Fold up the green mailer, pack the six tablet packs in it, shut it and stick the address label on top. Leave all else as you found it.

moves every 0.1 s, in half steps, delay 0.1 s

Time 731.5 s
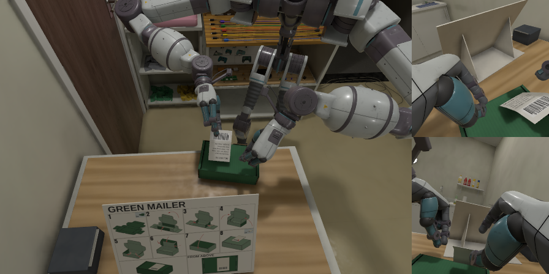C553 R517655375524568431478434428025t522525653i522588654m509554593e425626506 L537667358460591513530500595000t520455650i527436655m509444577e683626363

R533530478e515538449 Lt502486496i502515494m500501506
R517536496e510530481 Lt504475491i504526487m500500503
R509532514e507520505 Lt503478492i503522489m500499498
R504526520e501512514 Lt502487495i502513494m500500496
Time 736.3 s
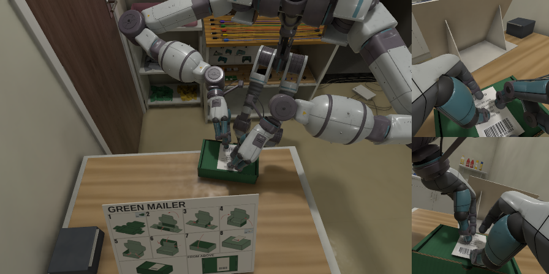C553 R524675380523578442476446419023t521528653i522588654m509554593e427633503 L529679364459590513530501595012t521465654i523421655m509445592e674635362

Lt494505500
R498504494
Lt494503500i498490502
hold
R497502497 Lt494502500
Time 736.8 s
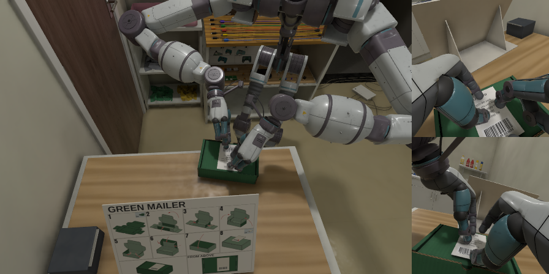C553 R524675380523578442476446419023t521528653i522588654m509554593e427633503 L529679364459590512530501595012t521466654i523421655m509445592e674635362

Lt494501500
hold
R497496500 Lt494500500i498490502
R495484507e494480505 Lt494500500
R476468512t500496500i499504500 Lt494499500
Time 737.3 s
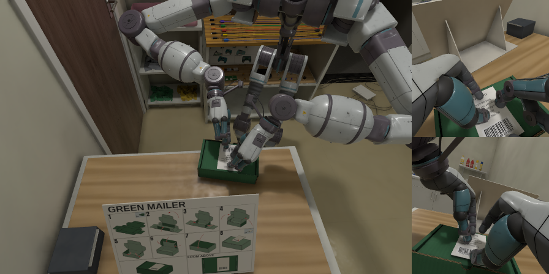C553 R524674380523578442476446419023t521528653i522588654m509554593e426632504 L529679364459590512530501595012t521465654i523421655m509445592e674635362

R440454508t500493500i499508500 Lt494499499
R409450505t500491500i499510500 L500518497t494499499i498491502
R390450502 L500504497t494498499
R387458505502500499500e494426593 L499492496
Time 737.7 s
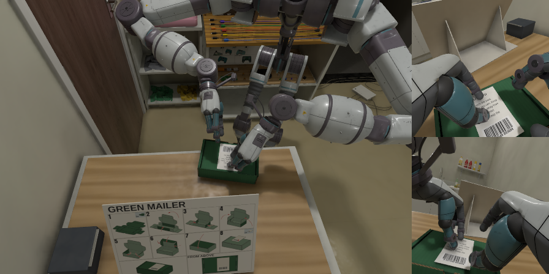C553 R511665383523578442476446419035t521520653i521597654m509554593e423620518 L529679364459590512530501595011t519464654i523420656m509445592e674635362

R389460506 L499480496t499499500
R388462509 L500476516t504499500i500500499
R390462511 L499484555t505499500i501507498
R407468509 L499500571t504500500i501508498e480512498
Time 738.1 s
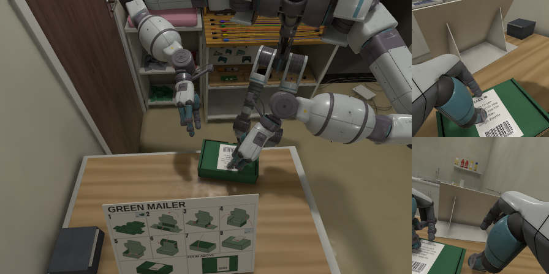C553 R489657384523578442476447419037t521518653i521598654m509554593e424608536 L529676366460591513530500595012t518462653i522414657m509445593e673634361

R447482505 L498516548
L499526514t501500500
L502526499i500501500
L500520497
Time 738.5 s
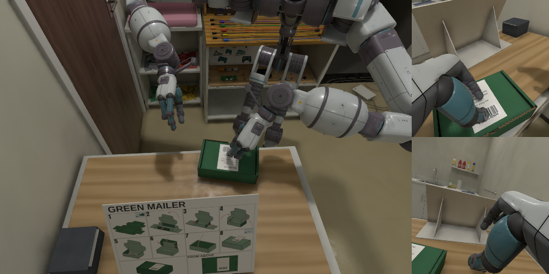C553 R480654385523578442476447419037t521518653i521598654m509554593e425606540 L528679374460591513530500595009t521462653i523421655m509445593e671637362

L500516500
L500516503
L500516503
hold
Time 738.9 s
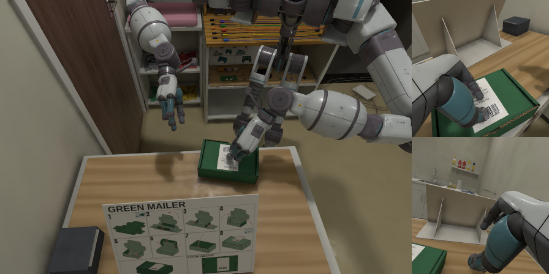C553 R480654385523578442476447419037t521518653i521598654m509554593e425606540 L529680374459591512530501595008t521462653i523422655m509445593e671638362

hold
Lt500501500
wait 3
L500494503
L494474502e491482489
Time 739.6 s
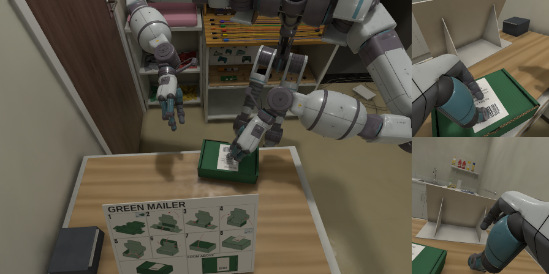C553 R480654385523578442476447419037t521518653i521598654m509554593e425606540 L529680374459591512530501595008t521462653i524422655m509445593e671638362

L471472503e466484484
L454484504
L461510506
L484524503
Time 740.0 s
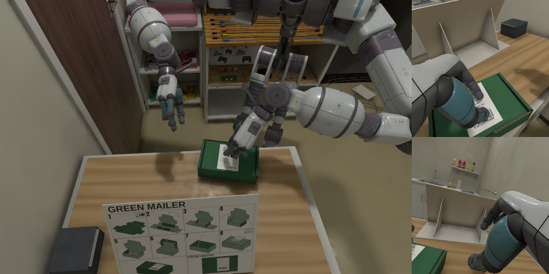C553 R480654385523578442476447419037t521518653i521598654m509554593e425606540 L522676375460591513530500595009t521462653i523421655m509445593e663637360

L500532500
L503526500
L503518500
L501516502
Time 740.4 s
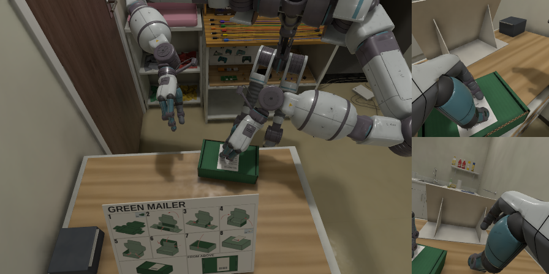C553 R480654385523578442476447419037t521518653i521598654m509554593e425606540 L522680374459591512530501595008t521462653i524422655m509445593e664640361

hold
hold
hold
L501512502
L501494502i499498500e498488494
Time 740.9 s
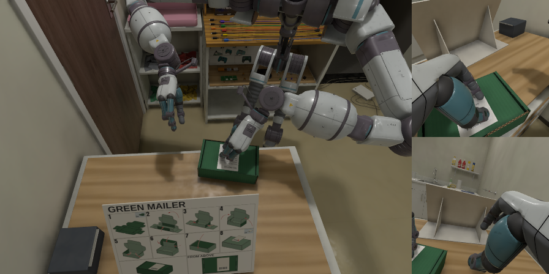C553 R480654385523578442476447419037t521518653i521598654m509554593e425606540 L522680374459590512530501595008t521462653i524422655m509445593e664640361

L499474496e497478490
L494472464e502472490
L492484437i500501500e509478495
L494508445i500501500e510492500
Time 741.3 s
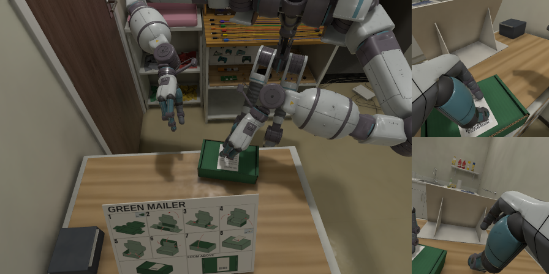C553 R480654385523578442476447419037t521518653i521598654m509554593e425606540 L521676369460591513530500595009t521463653i523421655m509445593e664635359

L498522476e507508505
L500530497e505516506
L501528502e504514505
L501520502
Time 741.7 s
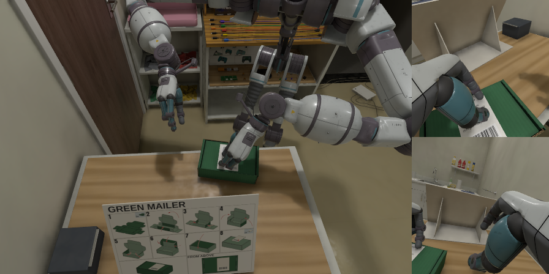C553 R480654385523578442476447419037t521518653i521598654m509554593e425606540 L521679365460591513530500595009t521463653i523422655m509445593e665637360

hold
hold
Li499499500
Lt499500500
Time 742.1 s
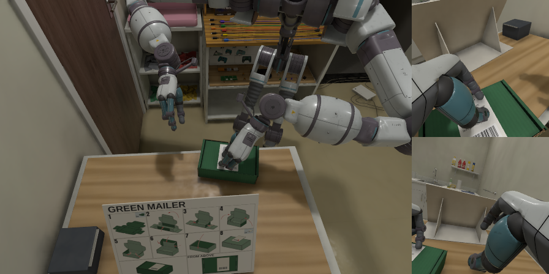C553 R480654385523578442476447419037t521518653i521598654m509554593e425606540 L521679365459590512530501595009t522463653i524422655m509445593e665637360

hold
hold
L500494503i499499501
L501468502t500503501i499495501
L507434499t500507500i499492500e502464490
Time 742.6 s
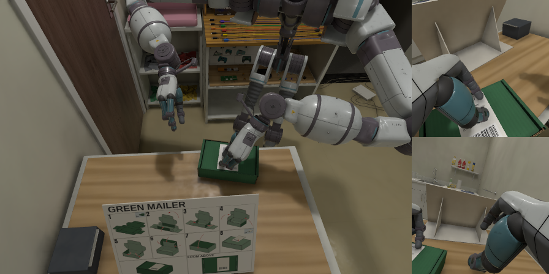C553 R480654385523578442476447419037t521518653i521598654m509554593e425606540 L521677365460591513530500595010t521463653i523420655m509445593e665636359

L519412498t500509500i499491499e514448489
L542414497t500510500i499491500e537446495
L561430499t500511500i499490500e561454504
L580448494t500511500i499490500e582460515
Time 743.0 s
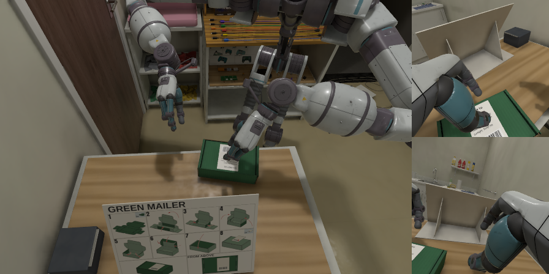C553 R480654385523578442476447419037t521518653i521598654m509554593e425606540 L530660365460591512530500595030t521476653i522407655m509445593e672626359

L590460493e596464525
L593466493e602468533
L594466495e603464540
L593466496e604464544
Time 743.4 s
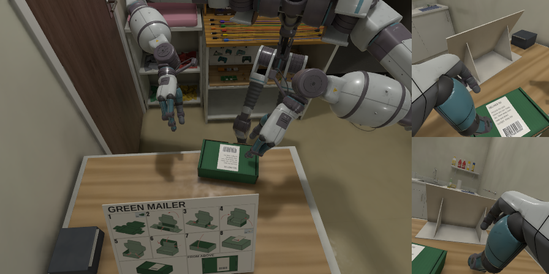C553 R480654385523578442476447419037t521518653i521598654m509554593e425606540 L546654364460591512530501595038t521482653i521402655m509445593e691619365

L587470496e598462546
L556480495e562474532
L523492497e527488514
Le501502502
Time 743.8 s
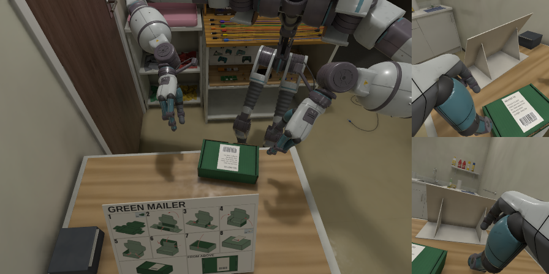C553 R480654385523578442476447419037t521518653i521598654m509554593e425606540 L559649363459591512530500595038t521482653i521402655m509445593e704614371

hold
hold
hold
hold
